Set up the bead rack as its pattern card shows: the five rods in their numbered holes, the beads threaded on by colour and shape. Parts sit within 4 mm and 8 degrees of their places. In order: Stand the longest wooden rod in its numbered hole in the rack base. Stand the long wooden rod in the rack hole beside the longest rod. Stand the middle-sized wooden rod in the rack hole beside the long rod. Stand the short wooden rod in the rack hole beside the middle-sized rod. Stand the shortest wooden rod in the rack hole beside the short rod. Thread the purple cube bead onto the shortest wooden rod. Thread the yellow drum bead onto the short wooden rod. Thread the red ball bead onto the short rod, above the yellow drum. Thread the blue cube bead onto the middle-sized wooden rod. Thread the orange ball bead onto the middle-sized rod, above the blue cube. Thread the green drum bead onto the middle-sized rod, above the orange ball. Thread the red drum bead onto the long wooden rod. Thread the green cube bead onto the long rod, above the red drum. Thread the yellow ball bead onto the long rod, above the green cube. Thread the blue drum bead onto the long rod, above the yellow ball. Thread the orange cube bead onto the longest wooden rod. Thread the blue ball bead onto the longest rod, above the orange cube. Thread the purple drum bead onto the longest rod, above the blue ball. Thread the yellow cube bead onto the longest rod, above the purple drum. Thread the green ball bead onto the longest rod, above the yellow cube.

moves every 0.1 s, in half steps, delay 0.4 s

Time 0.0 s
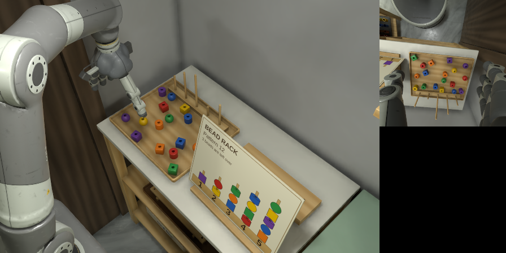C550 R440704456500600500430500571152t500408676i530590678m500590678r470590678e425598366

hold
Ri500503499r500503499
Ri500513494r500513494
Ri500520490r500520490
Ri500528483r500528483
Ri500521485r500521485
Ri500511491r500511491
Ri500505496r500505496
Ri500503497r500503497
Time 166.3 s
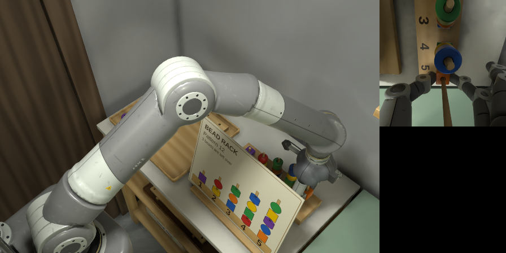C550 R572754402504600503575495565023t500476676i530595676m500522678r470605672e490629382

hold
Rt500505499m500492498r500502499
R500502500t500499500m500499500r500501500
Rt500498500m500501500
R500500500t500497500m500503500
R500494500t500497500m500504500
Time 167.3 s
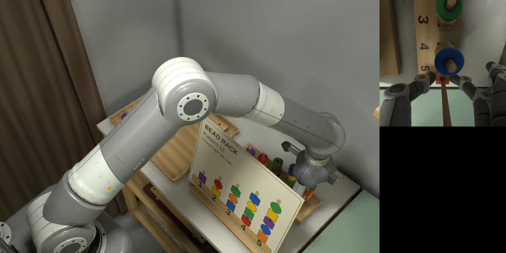C550 R572755402504600503575495565028t500473676i530595676m500524678r470604673e490629382

R502410501r500512491
R499418502i500509493r500507494
R496434505500498503500r500505496
R488460514500496503500i500503497r500505496
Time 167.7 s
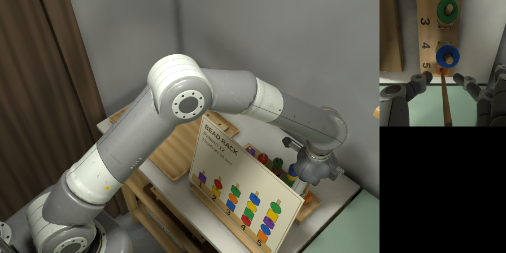C550 R572746402505600503575494565046t500464676i530612667m500534679r470611668e486624380

R477484528499492502500
R456502549500486500500r500502498
R438512568500482500500
R426520582500480500500r500502498
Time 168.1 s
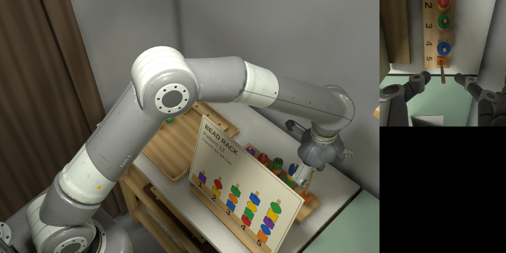C550 R572730403504600504575494566049t500463676i530624658m500535679r470621660e482619378

R419526586500478500500r500503497
R417528590499476502500
R417526590500476500500
R418526591500476500500
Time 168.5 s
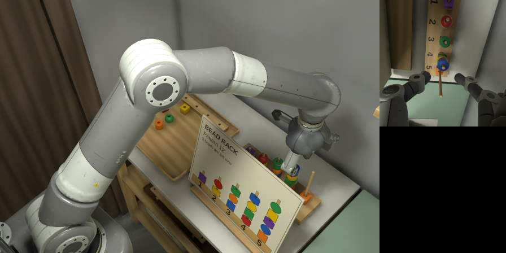C550 R561730415504600504567494574049t500463676i530624657m500535679r470622659e475616382

R418526588500476500500
R418528588500476500500
R418528588500476500500
R418526591502476501500e477512543
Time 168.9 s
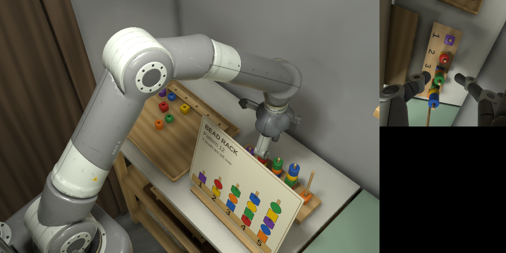C550 R543737435503600504552495585049t500463676i530624657m500535679r470622659e469615388

R420526589502476501500
R417526590500476500500
R418526588500476500500
R417526590502476501500
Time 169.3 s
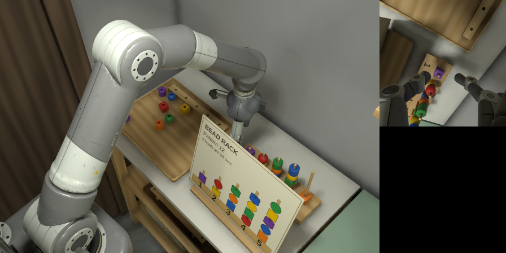C550 R524743454502600504536495593049t500463676i530624657m500535679r470622659e464617397

R418528588502476501500
R418526588503476500500
R417526590501476498500
R417526590500476500500
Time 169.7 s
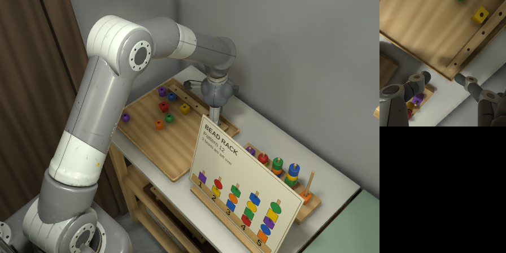C550 R506749474501600504518496598049t500463676i530624657m500535679r470622659e459622407

R421528588502476501500
R431524576503478500500
R443518562503482500500
R459512546503488500500
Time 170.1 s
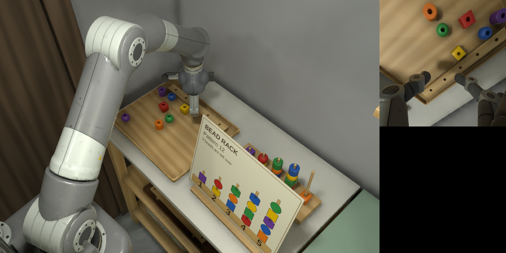C550 R488755494500600504499496600049t500463676i530624657m500535679r470622659e454631418

R471510531502492501500
R482506519
R491502511501498498500
R497500503501498498500
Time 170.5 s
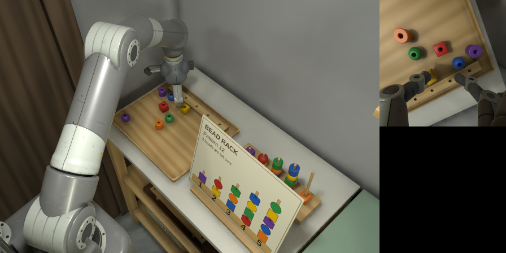C550 R473760510499600505484495599049t500463676i530624657m500535679r470622659e450640426

hold
hold
R500500500
hold
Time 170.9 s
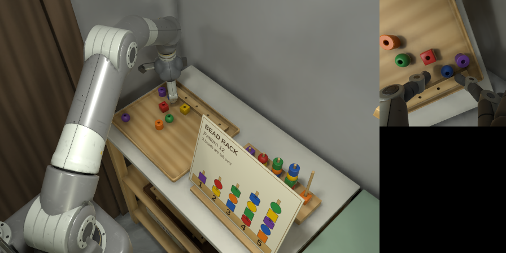C550 R470761514499600505481495598049t500463676i530624657m500535679r470622659e448642428

R502508501
R502516501
R502522501
R500520500
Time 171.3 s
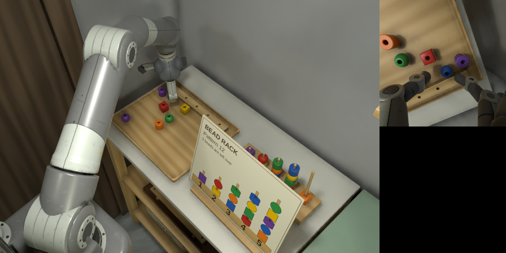C550 R470761514499600505481495598049t500463676i530624657m500535679r470622659e449641428

R501512498
R501506496
R503502490
R503500484
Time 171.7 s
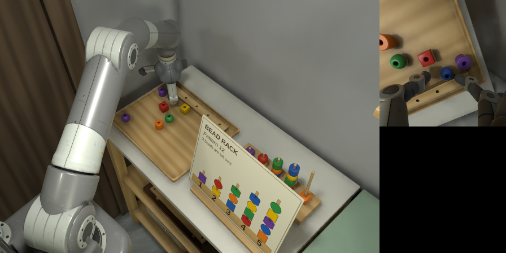C550 R470765514499600505481495598049t500463676i530624657m500535679r470622659e449644429

R503498481
R503498481
R503500481
R504500483
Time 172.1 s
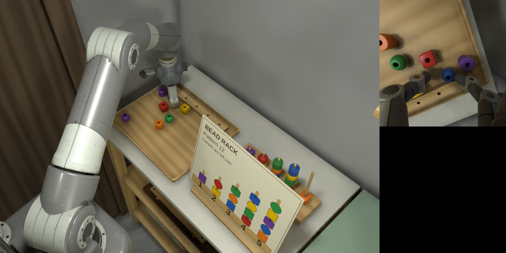C550 R471766512499600505481495598049t500463676i530624657m500535679r470622659e450643428

R503500487
R501498496
R499488507
R497476516
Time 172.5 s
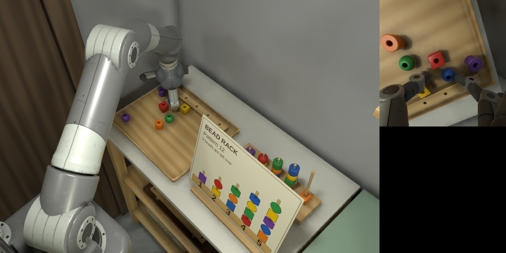C550 R471766508499600505481494598049t500463676i530624657m500535679r470622659e450640426

R497478516
R498486512
R498494506
hold
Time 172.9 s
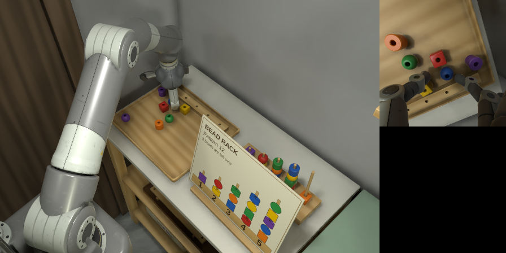C550 R471763509499600505481494598049t500463676i530624657m500535679r470622659e450639426

hold
hold
R500516500t500506500m500494500r500503497
R499530502
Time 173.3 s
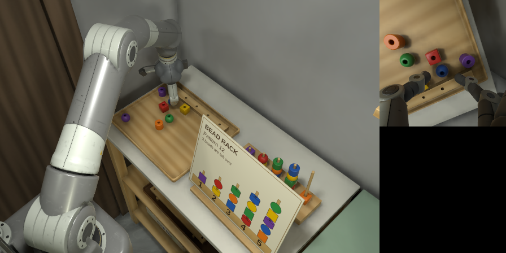C550 R471761511499600505481495598049t500463676i530624657m500535679r470622659e449639426

R499530502t500506500m500494500
R500520500t500506500m500494500r500503497
R500514497t500506500m500494500
R500508500t500506500m500494500
Rt500506500m500494500
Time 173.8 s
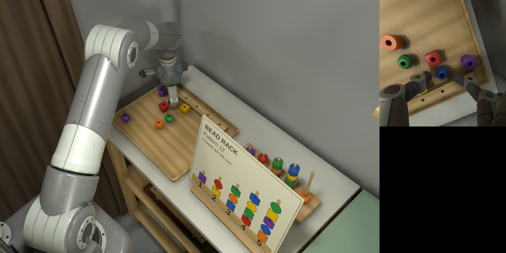C550 R471765511499600505481495598040t500467676i530624657m500530679r470622660e450642428

Rt500501500m500498500
Rt500504499i500499501m500493498r500503497
Rt500507497i500496504m500488495r500499500
R501496498t500510496i500493506m500484493r500495504
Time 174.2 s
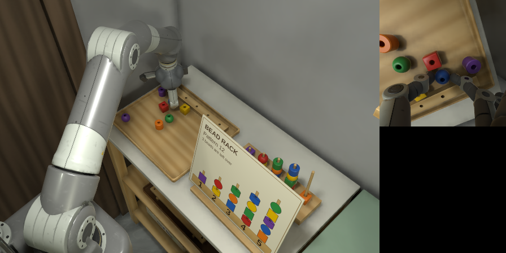C550 R471768511499600505481495598028t500473676i530624657m500524679r470621660e450643428

R501492498i500492506m500485494r500494505
R500480500t500511497i500492506m500485495r500495504
R500472500i500492506r500496503
R505470494500502500500i500492505
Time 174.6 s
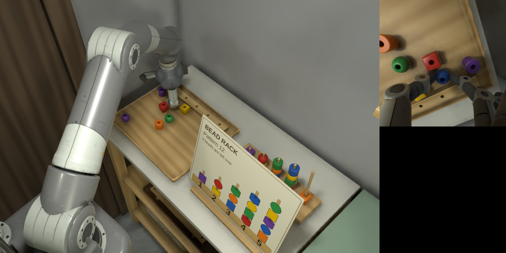C550 R470768511499600505481495598025t500474676i530622659m500523678r470618663e450643428

R513474485500504500500t500510497i500492505r500497502
R533470467499510502500i500492505
R551466446499514502500i500492505m500484495
R569464427500518500500i500492505r500499500
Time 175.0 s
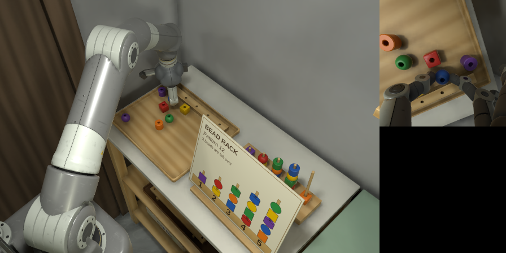C550 R471763511499600505481494598024t500475676i530612666m500523678r470611668e450640427

R577464418500522500500i500491504r500499501
R580466414499524502500i500494503r500497502e517456452
R580466414497524500500i500496502r500496502e516460453
R579466415497522500500r500499501e519464453
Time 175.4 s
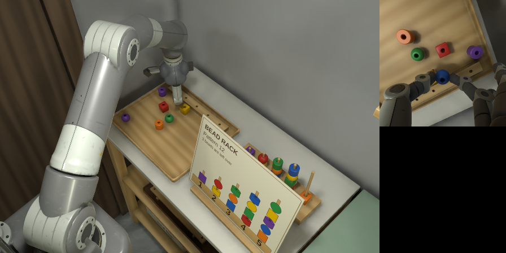C550 R479756502499600506489494599024t500475676i530603672m500523678r470608670e453631419

R582466415500522500500r500499500
R582468412499524502500
R583466410497524500500r500501499
R581466414498524499500
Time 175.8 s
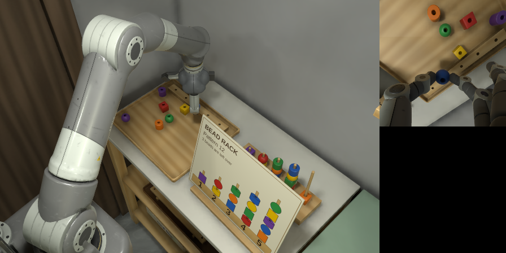C550 R497749483500600506507494600024t500475676i530595676m500523678r470604672e457621408

R582466415498522499500
R582468412499522502500
R581468414499524502500
R582466415498524499500
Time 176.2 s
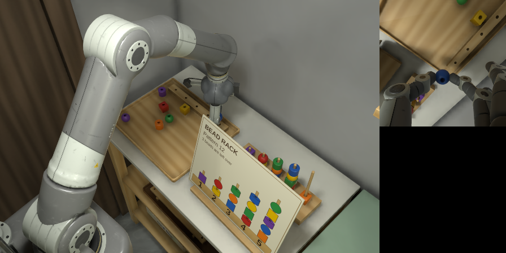C550 R515741463501600505525495597024t500475676i530595677m500523678r470601675e461615397

R581466416498524499500
R580466414500524500500
R581466414500522500500
R582466412499522502500
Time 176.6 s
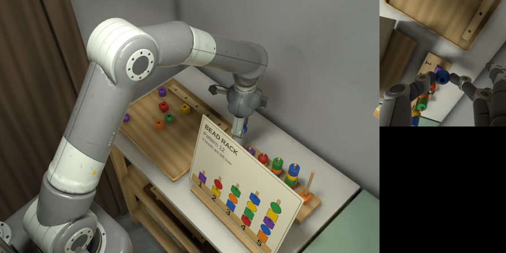C550 R533734444502600505542495591024t500475676i530595677m500523678r470602674e466613389

R582468415499524502500
R582470415498524499500
R579470415498522499500
R566478428500518500500
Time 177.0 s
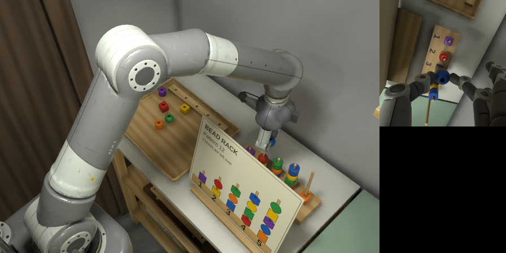C550 R551726425503600505557495582024t500475676i530595677m500523678r470602674e471613382

R552488444500516500500
R534496466498510499500
R517502483500504497500
R508504491
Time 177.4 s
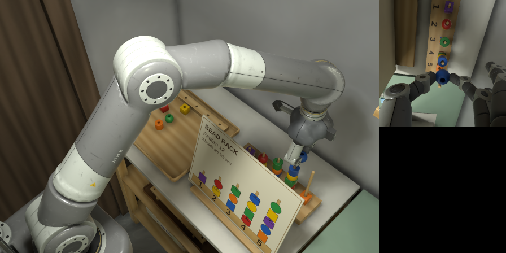C550 R569719406503600503571495571024t500475676i530595677m500523678r470602674e479616377

R504506495500502500500
hold
R500504500
hold
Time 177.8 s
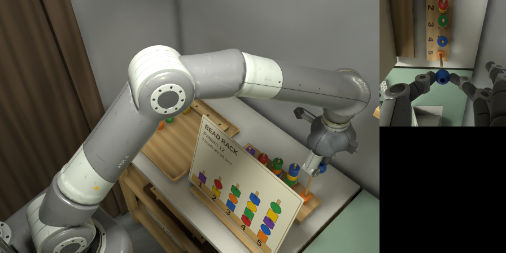C550 R575719400504600503575495566024t500475676i530595677m500523678r470602674e482617376

hold
hold
R489504509
R482508519
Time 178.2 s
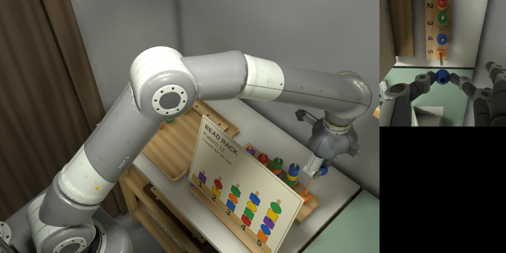C550 R575720399503600503575495565024t500475676i530595677m500523678r470602674e482618376

R483510517
R492510509
R497510503
R499512502
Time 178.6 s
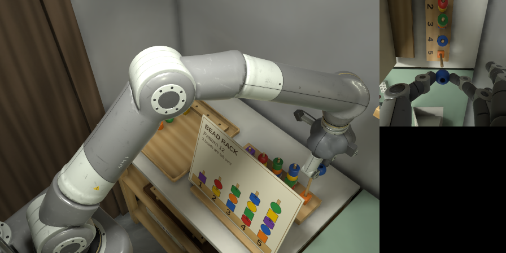C550 R573721401503600503575495566024t500475676i530595677m500523678r470602674e481617377

R499512502
R500516500
R500528500
R500542500
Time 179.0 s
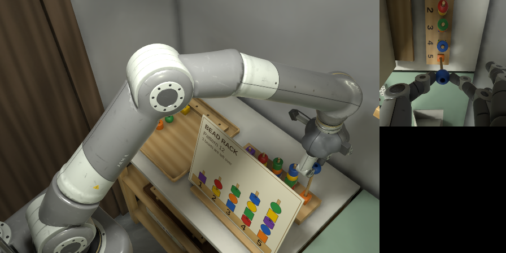C550 R572723402503600503575495565024t500475676i530595677m500523678r470602674e481618377

R500562500
R498580499e520526517
R498588499
R500584500
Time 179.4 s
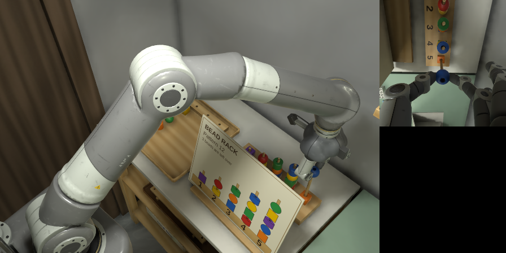C550 R572730402503600503575495566024t500475676i530595677m500523678r470602674e483619378

R500564500
R500542500
R499522502
R498510499
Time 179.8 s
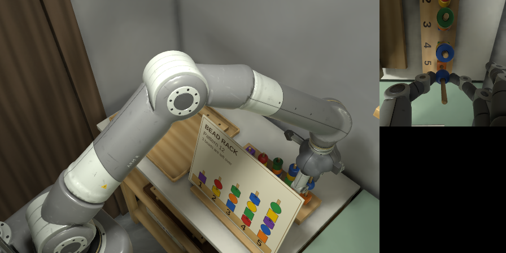C550 R572748402503600503575496566024t500475676i530595677m500523678r470602674e489626382

hold
R500500500
hold
hold
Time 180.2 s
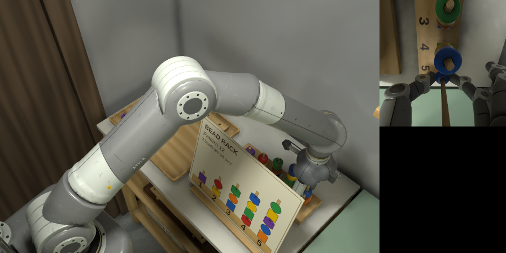C550 R572754402503600503575495566024t500475676i530595677m500523678r470602674e491629382

R500500500t500508497m500488496r500504497
R500502500t500503499m500496499r500502499
Rt500499500m500501500r500501500
R500500500t500498500m500502500
R500494500t500497500m500503500
R500488500t500496500m500504500r500499500
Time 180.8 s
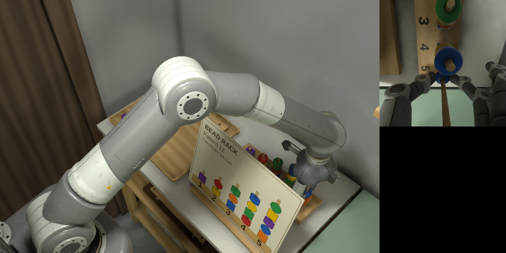C550 R572754402504600503575495566025t500475676i530595677m500523678r470602674e491629382

R500470500t500491500i500515492m500509500r500511493
R500450500t500493500i500522487r500514491
R500426500i500522486m500505500r500513491
R498412499i500515489r500507494
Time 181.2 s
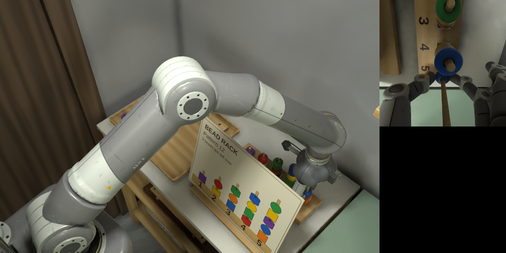C550 R572754402504600503575495566030t500472676i530595677m500526678r470602674e490629382

R499416502i500509492r500505496
R496434505i500506495r500506496
R488460514499498502500
R475482526500496500500r500505495
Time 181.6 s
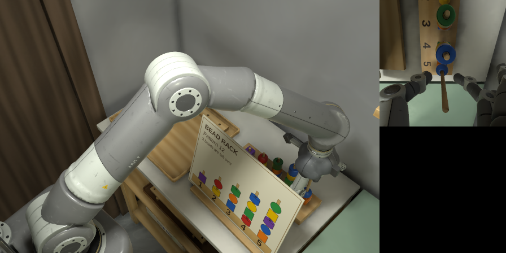C550 R572741402504600504575495565045t500465676i530616664m500533679r470614666e485622380

R456500549500494500500r500507494
R439510566499492502500
R427516580499490502500
R421520585500490500500
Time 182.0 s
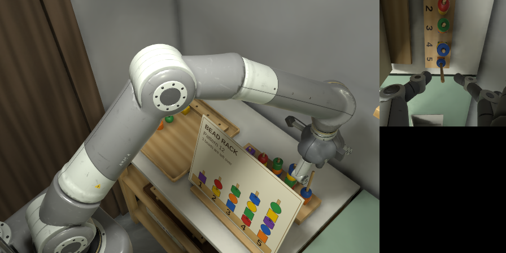C550 R570729405504600504575495566046t500465676i530624657m500534679r470618662e480618379

R419522586500488500500
R419522586500488500500
R419522586500490500500
R418522588500490500500
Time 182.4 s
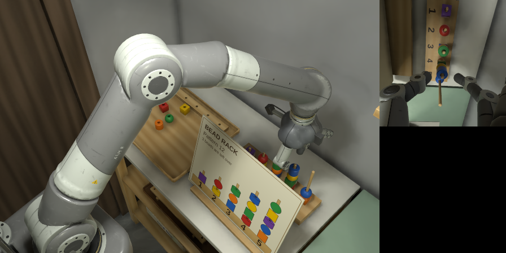C550 R556731420503600504570495571046t500465676i530624657m500534679r470625657e473615385

R418522588500488500500
R420522586500488500500
R419522586502490501500
R418522588502490501500
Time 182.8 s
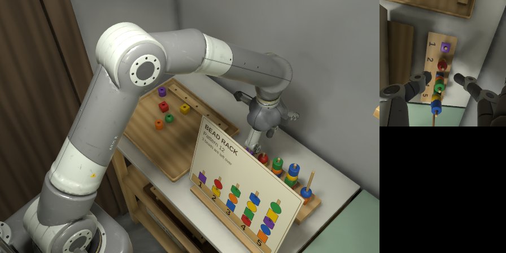C550 R538736439503600504564495576046t500465676i530624657m500534679r470625657e466614392

R420522586500488500500
R418522588500488500500e467520545
R421522588501490498500e467524545
R419522586502490501500e470526545
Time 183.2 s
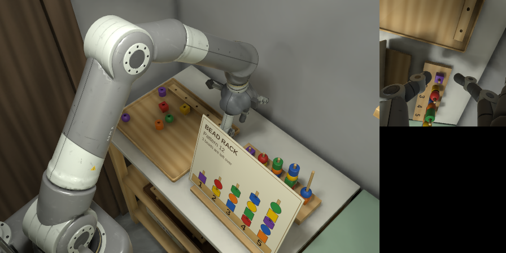C550 R520741459503600504558495582046t500465676i530624657m500534679r470625657e460616400

R419520586502488501500e471528544
R421522588501488498500
R418524588501490498500
R418522588502490501500
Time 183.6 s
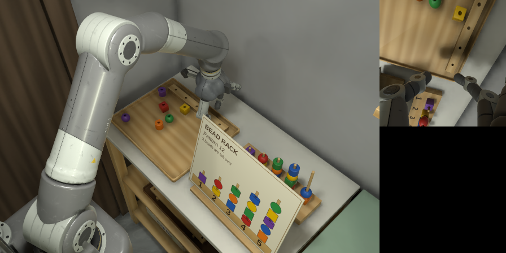C550 R502746478503600504550495586046t500465676i530624657m500534679r470625657e453622410

R419522586502488501500
R422522586501488498500
R421526585501490498500
R425528580502490501500
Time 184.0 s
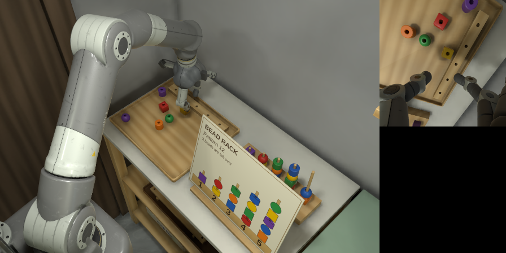C550 R484751498502600504543495590046t500465676i530624657m500534679r470625657e446630421

R447524557502492501500
R473518532503496500500
R488512514
R495510506
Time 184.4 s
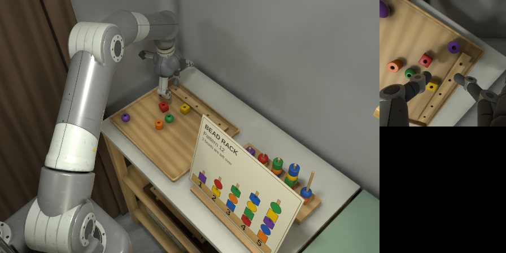C550 R467757517502600504535496593046t500465676i530624657m500534679r470625657e439643431

R497508503
hold
R500500500
hold
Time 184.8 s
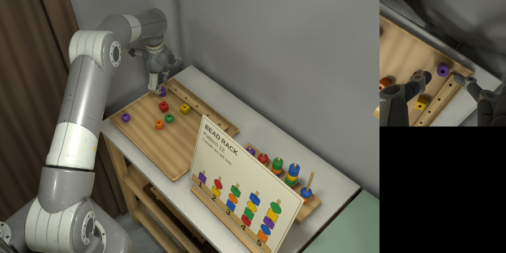C550 R461760523502600505533495594046t500465676i530624657m500534679r470625657e438648434

hold
hold
hold
R500498497
hold
